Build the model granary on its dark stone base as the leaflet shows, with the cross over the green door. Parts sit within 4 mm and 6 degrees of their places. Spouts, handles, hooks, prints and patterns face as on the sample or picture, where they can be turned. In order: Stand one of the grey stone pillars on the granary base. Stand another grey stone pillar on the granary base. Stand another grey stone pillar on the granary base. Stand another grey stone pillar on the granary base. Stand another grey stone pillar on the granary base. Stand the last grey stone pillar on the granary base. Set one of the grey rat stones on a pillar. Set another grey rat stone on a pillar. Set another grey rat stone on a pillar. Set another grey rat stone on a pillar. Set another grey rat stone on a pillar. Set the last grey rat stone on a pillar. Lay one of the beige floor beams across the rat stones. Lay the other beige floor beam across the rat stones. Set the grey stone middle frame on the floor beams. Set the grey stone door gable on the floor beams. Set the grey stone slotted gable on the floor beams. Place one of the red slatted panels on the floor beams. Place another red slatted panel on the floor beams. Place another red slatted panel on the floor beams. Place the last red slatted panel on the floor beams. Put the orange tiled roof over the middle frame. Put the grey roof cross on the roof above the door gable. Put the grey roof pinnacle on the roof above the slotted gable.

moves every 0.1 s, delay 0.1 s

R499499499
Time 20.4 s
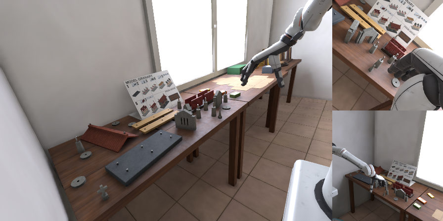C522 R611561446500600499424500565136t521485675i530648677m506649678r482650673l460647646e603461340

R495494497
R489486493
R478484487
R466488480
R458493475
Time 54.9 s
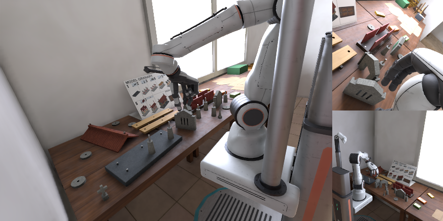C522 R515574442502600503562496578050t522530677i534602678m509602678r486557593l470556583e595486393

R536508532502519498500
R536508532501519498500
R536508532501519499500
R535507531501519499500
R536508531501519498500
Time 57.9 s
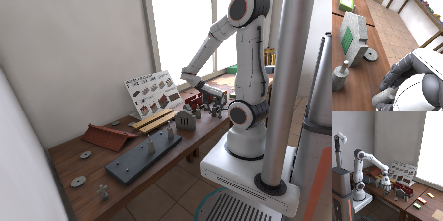C522 R562606483505600501600495508023t521541677i534586678m509587678r486557593l469555585e570483402

Rt501509498i499496499m500496498r500500499l501500499
Rt501514497i499496498m500493498r500500496l501501496
Rm500494498
Rt502513496i499493497m500495498r500500496l501501496
Rt502515496i498491497m500494498r500500496l501501496
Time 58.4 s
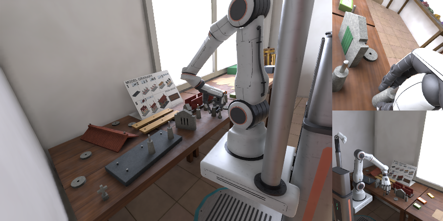C522 R562606483505600501600495508019t521544677i534584678m509584677r486557590l470556581e570483402

Rt502516495i498490497m500493497r500500496
Rr500501496l500501497
Ri498491497r500501496l500501497
Rr500501496l500501497
hold
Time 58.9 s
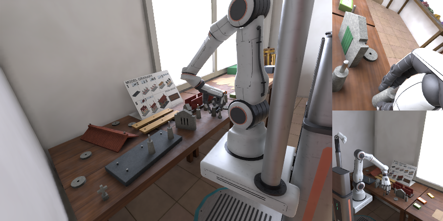C522 R562606483505600501600495508018t521545676i534584678m509584677r486557584l470558576e570483403

R500498500r499501497l500501497
R500490500
R500480500500499500500
R498467498500497500500r500502499
R495457496500494500500t502517495i498490496
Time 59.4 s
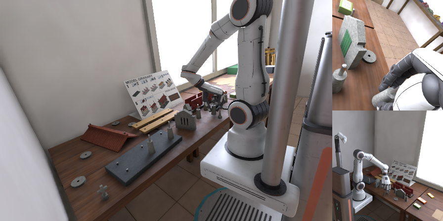C522 R562601483505600501600495508018t521545676i534584678m509584677r486558580l469559573e571483400

R489453492500490500500t502520494i498489496m499492496r500502499
R483455488499486500500t502522493i498488496m499491496r499502499
R475459481499483500500t502523493i498487496m499490496
R468468476500482500500
R463478473500482500500
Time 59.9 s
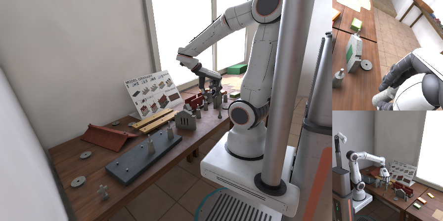C522 R554578478504600502595495530017t521545676i534584678m508584677r486561579l469559572e583485385

R459486471499481500500
R458494470499482500500
R458499469499482501500
R458501469498482501500
R457501468498482501500
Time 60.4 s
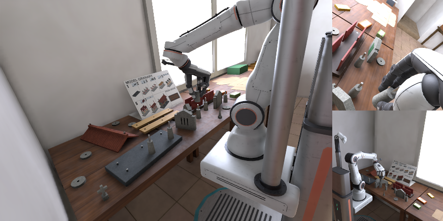C522 R532571462505600505580493560017t521545676i534583678m508583677r485561579l469559572e594486386

R457502469498482502500
R457501469498481502500
R458501469498481501500
R458501469498482501500
R457501468499482502500
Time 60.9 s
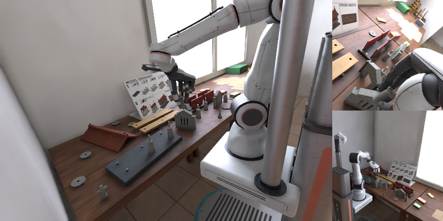C522 R509571445504600505554493584017t521545676i534583678m508583677r485561579l469559572e592485394

R457501468499481502500
R457501468498481501500
R457501469498482501500
R457501469498482502500
R458501469498482502500
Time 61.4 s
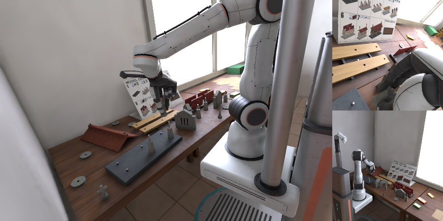C522 R485572428502600506523494597017t521545676i534583678m508583677r485561579l469559572e581483398

R458501469499483501500
R458503469499484501500
R463512473499489502500
R469522478499494502500
R482536487
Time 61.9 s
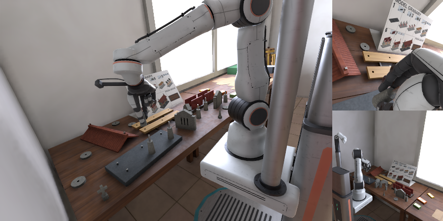C522 R462574412501600506495494600017t521545676i534583678m508583677r485561579l469559572e566483396

R495544497
R501539500
R501529500
R501515500
R502505501
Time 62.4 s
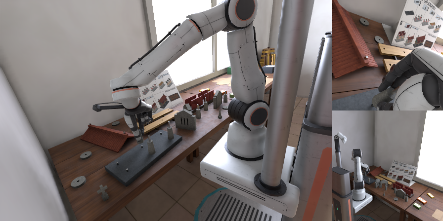C522 R457593408500600505493495600017t521545676i534583678m508583677r485561579l469559572e555485393

hold
hold
hold
R501501500
R501504500501500499500
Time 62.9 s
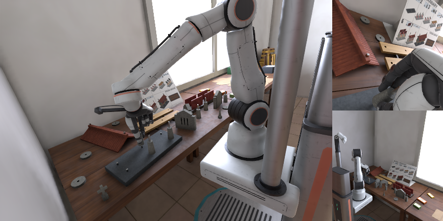C522 R457595408499600505493495600017t521545676i534583678m508583677r485561579l469559572e555485393

R501505500
R501504500
R501504500
R501504500
R501504500
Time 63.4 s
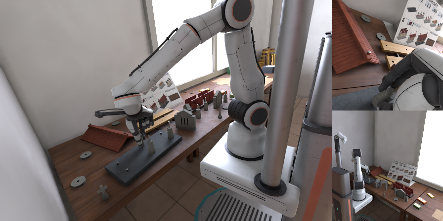C522 R457598408501600506492494600017t521545676i534583678m508583677r485561579l469559572e553485393

R501504501
R501504501
R501504500
R501502500
hold
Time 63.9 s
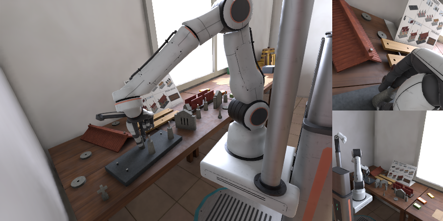C522 R458600408501600506493494600017t521545676i534583678m508583677r485561579l469559572e552486392

hold
R500500500t502514496i498492497m500494497
R500501500t500502500i500499500m500499500
Rt500499500i500501500m500501500
Rt500499500i500501500m500501500
Rt500498500i500502500m500502500
R501499501t500498500i500502500m500502500
R501490501t501493500i500511500m500509500r500498503l501498503
R502478501t501488500i500515500m500515500r500498505l500498505
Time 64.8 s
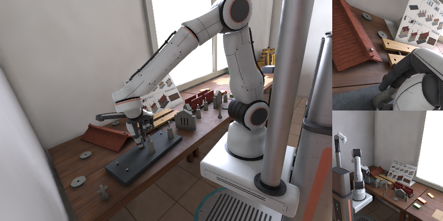C522 R457601408501600506492494600023t520542676i534586678m508587677r485561579l469559572e552486392

R505466504i500513500r501496507l501496506
R510461509500501500500t500495500m501508501r500498508l501498507
R521470520499504500500r500499506l501500505
R531482530498507500500r500501505l500501504
R537489535497510500500r500500503l501500503
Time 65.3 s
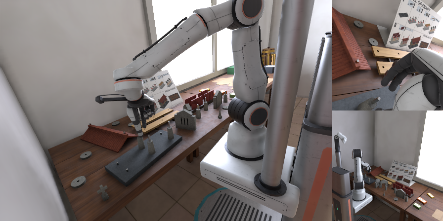C522 R462585413500600505495495600050t521530677i534602678m509602678r486557589l470555581e563484395

R538492536497511499500r500500503
R539494537498512499500
R539494537498512500500l500500501
R539493537498512500500
R539493537498512499500
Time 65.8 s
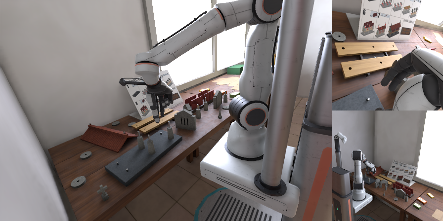C522 R483580431499600498515502599050t521531677i534602678m509602678r486557593l470555584e582483397

R540494537498512499500
R539494536498511500500
R539494537498512500500
R539494536498512500500
R539494536499511500500
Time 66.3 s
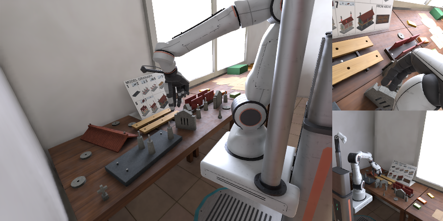C522 R504577451497600492536509593050t521531677i534602678m509602678r486557593l470555585e594486390

R539493537499512500500
R539494536499512500500
R539494536499512500500
R539496537499512500500
R538502536499511500500
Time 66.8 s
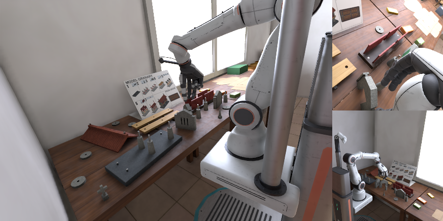C522 R525573469492599488554515583050t521531677i534602678m509602678r486557593l470555585e593487380

R530518527500508500500
R520532519500505500500
R511536510
R504531503
R501518500
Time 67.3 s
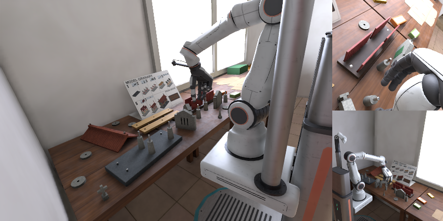C522 R538584482488598485564519575050t521531677i534602678m509602678r486557593l470555585e584485381

hold
R500500500
hold
R500501500t500503500i500496500m500497500
R500508500t500505500i500494500m500494500
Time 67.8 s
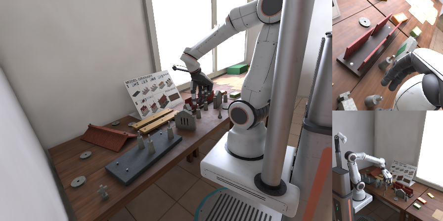C522 R538588482489599487564517575050t521531677i534602678m509602678r486557593l470555585e584485382

R499516499i500494500
R499523499501500500500t500504500i500494500m500494500
R500525500t500504500i500494500m500494500
R500524500t500504500i500494500m500494500
R500521500500501500500t500504500i500494500m500494500
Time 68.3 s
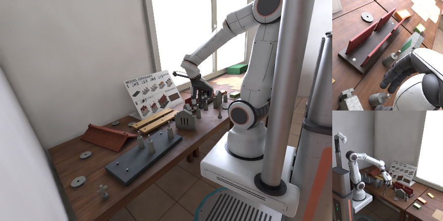C522 R538598482489599487564517575035t521537677i534593678m509594678r486557593l470555585e581484385

R501517499t500504500i500494500m500494500
R500511500t500504500i500493500m500494500
R500505500t500505500i500493500m500494500
Rt500505500i499499500m500499500
Rt501509498i499495498m500496498r500500499l500500499
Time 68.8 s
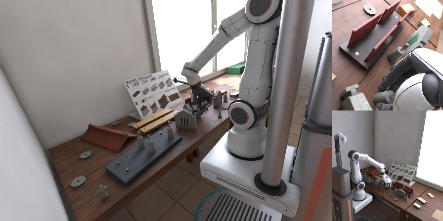C522 R538606482489599487564517575021t521542677i534584679m509585679r486557593l470555585e579484389

Rt501518494i498491496m499492496r500500496l501500496
Rt502525491i498486495m499488494
Rt502524492i497488495r500500496l501501496
Rt503524493i497487496m499487495r500500496l501501496
Rm499487494r500500496
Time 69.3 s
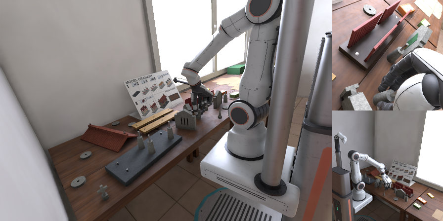C522 R538606482489599488564517575018t521545676i534583678m509585678r486557589l470556581e579484389

Rr500501496l501501497
Ri498486495r500501496l500501497
R501499500
R501492500r499501496l500501497
R500482500
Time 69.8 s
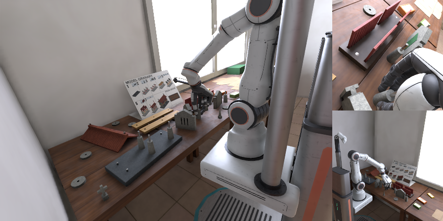C522 R538605482489599488564516575017t521545676i535582678m508584678r487558583l470558575e579484389

R499468501
R500457500r500502499l500501499
R499451499500499500500
R497450498500498500500
R490450493499494500500i496486495r499502499
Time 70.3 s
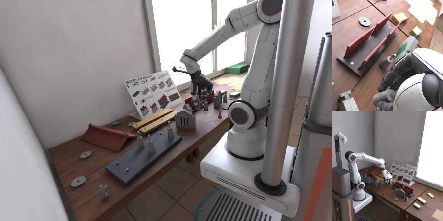C522 R538587481489599488564516575017t521545676i535582678m508584678r486560580l469559573e584485381

R483456487499490499500
R473469479500488499500
R464483472499487500500
R460495468499486501500
R459502467499486501500
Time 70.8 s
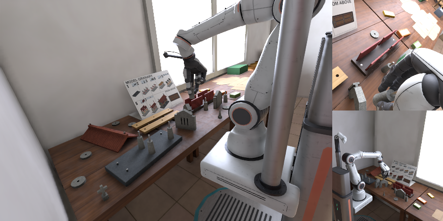C522 R526568473492599487550515585017t521545676i534583679m508584678r485561580l469559573e592487378

R459505467499486501500
R460506468498486501500
R460506468498487501500
R459506467498487501500
R460507467499486501500
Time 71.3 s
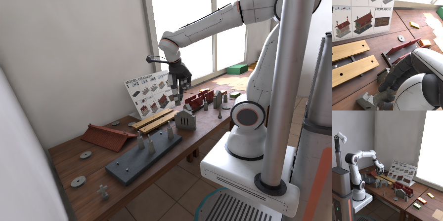C522 R504570455497599485527515595017t521545676i534583679m508584678r485561580l469559573e595486387

R460510468499486502500
R463518470498486502500
R467526473498487501500
R475535480499488501500
R484541487499490502500
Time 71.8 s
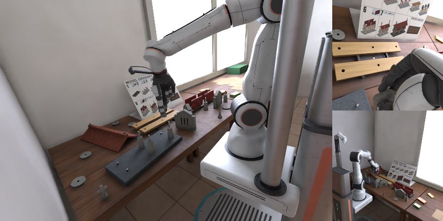C522 R484578438501599484503516599017t521545676i534583679m508584678r485561580l469559573e586484394

R492537492499494502500
R497527497
R500514499
hold
hold
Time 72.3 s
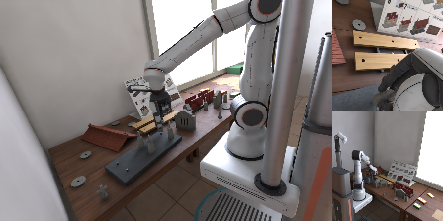C522 R479595434502599484493516598017t521545676i534583679m508584678r485561580l469559573e579483396

hold
hold
R501502500504500500500
R501504499508500500500
R500505498507500500500
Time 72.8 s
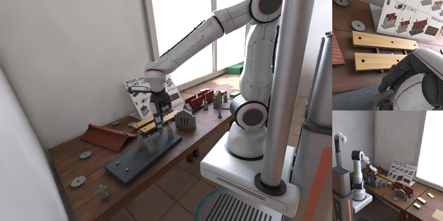C522 R479595435501599488493512599017t521545676i534583679m508584678r485561580l469559573e579483396

R500505499
R501505500
R501504501
R501504501
R500504500
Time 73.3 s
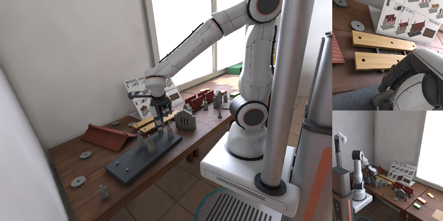C522 R479598434501600492493508599017t521545676i534583679m508584678r485561580l469559573e577483397

R500504500
R501504500
hold
hold
hold
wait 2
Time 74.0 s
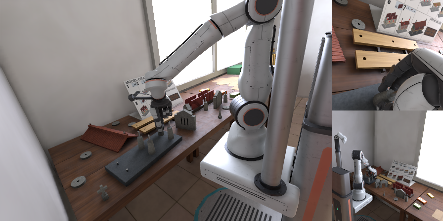C522 R479600434501600492493508599018t521544676i534583679m508584678r485561580l469559573e576483397

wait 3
Rt501513496i498492497m500493497
R500501500t500501500i500499500m500499500
Rt500499500i500501500m500501500
Rt500499500i500502500m500502500
Rt500499500i500502500m500502500
R501499500t500498500i500503500m500503500
R501489501t501492500i500511500m500510500r500499502l500499502
R501478501t501487500i499516499m500514500r500499505l500499505
R501465501m501513500r500498505l500498505
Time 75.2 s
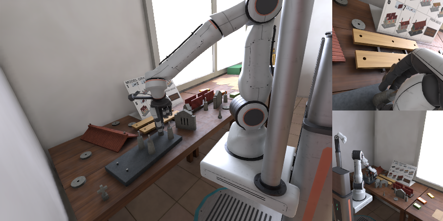C522 R479599434501600492493508599028t521540676i534589679m508590678r485561580l469559573e577483397

R503456502500501500500t500495500m501507500r500497509l502496505
R508453508500505500500r500499506l502497505
R516456514501509500500t500501500r500501505
R525466522501513499500r500500503l501500503
R533478528501517499500l500500502
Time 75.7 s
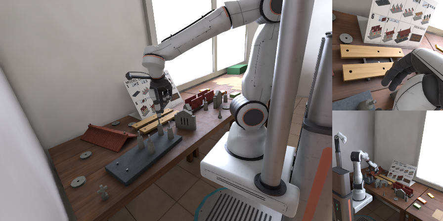C522 R483576437500600493500507600051t521530676i533602678m509602678r486558590l470555581e588484395

R536490531501518499500r500499502l500500502
R537498533501518499500r500499502l500501502
R538503534502518498500
R538503533502519498500
R538503533502519498500
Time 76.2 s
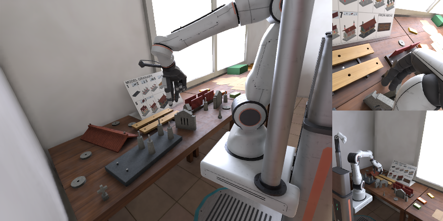C522 R502571454498600494532506595050t522531676i533602678m509602678r486557594l470555585e593486390

R538503533502518498500
R538503533502518498500
R537503532502519498500
R537503532502519498500
R538503533502518498500
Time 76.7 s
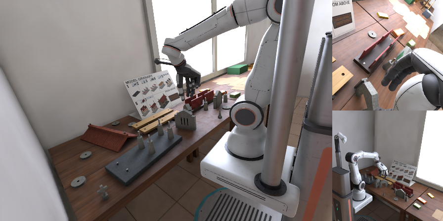C522 R522572471497600496563505578050t522531676i533602678m509602678r486557594l470556585e589485385

R538503533502518497500
R538503533502519497500
R537503533502519497500
R537503533502518497500
R538503533502519497500
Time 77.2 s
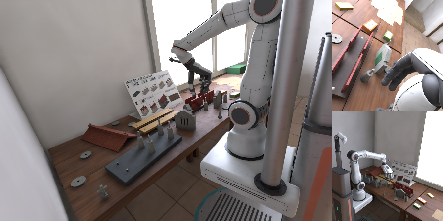C522 R542574489498600498585502552050t522531676i533602678m509602678r486557594l470556585e579484389

R538503532502519498500
R538503533501518498500
R538503533501518497500
R537503533501518497500
R538503533501518497500
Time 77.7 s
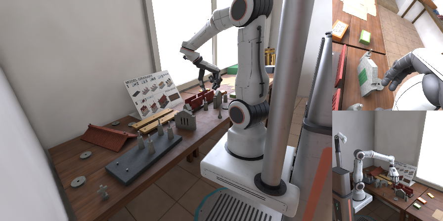C522 R563575506500600499598500519050t522531676i533602678m509602678r486557594l470556585e570483403

R537503532501518498500
R538503533501519498500
R537503532501518497500
R537504532501517498500
R536510531501514498500
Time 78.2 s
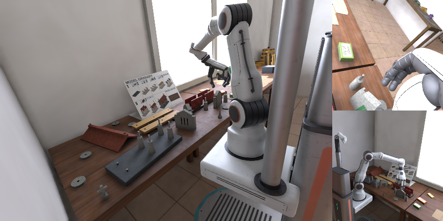C522 R584577524503600499599497484050t522531676i533602678m509602678r486557594l470556585e567488426

R534517529501511498500
R521523518501507499500
R510524508
R503515502501500499500
hold
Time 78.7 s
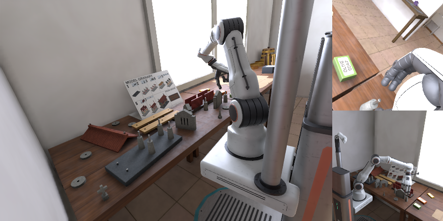C522 R598587537504600498594496467050t522531676i533602678m509603678r486557594l470556585e570497444

hold
hold
hold
R499499498
hold
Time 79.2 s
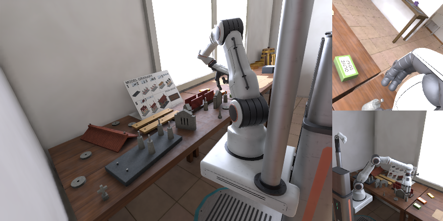C522 R598588537505600499594495467050t522531676i533602678m509603678r486557594l470556585e570497445

R499499498
hold
hold
hold
R500507499t500504500i500496500m500495500
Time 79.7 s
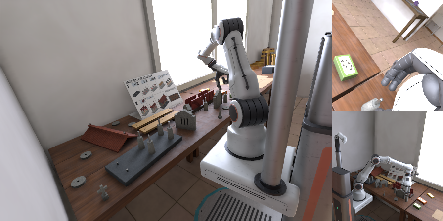C522 R598588536505600499594495467050t522531676i533602678m509603678r486557594l470556585e569496444

R500516499
R500524499t500504500i500496500m500495500
R500525499t500503500i500496500m500495500
R500524499t500503500i500496500m500495500
R500521499t500503500i500496500m500495500
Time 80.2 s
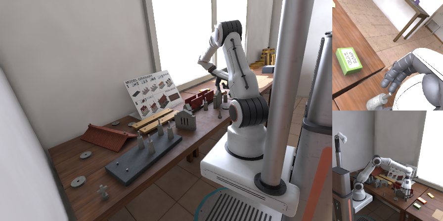C522 R598598536505600499594495467038t522536676i533596678m509595678r486557594l470556585e569498447

R500516498t499504500i500496500m500495500
R499511499i500496500m500495500
R500505499t500504500i500496500m500495500
Rt500504500i500496500m500495500
Rt500504500i500496500m500495500
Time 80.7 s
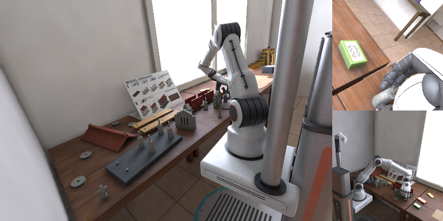C522 R598606536505600499594495467026t521541676i533590678m509587678r486557594l470556585e569500449

Rt500504500i500496500m500494500
Rt500499500i500496500m500500499
Ri500496500
Ri500495500m500501499
Rt500507498i500499499m500497499
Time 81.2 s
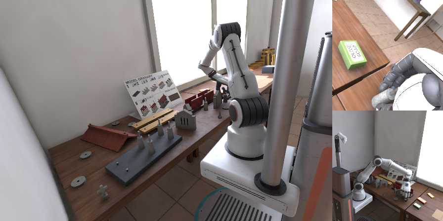C522 R598605536505600499594495467022t521541677i533584678m509585678r486557594l470556585e569500449

Rt501515497i499497498m500493498r500501496l501500496
Rr500500496
Rt501515496i499494498m499492497r500500496l501501496
Rt501516495i499492497m499491496r500500496l501501496
Rr500500496
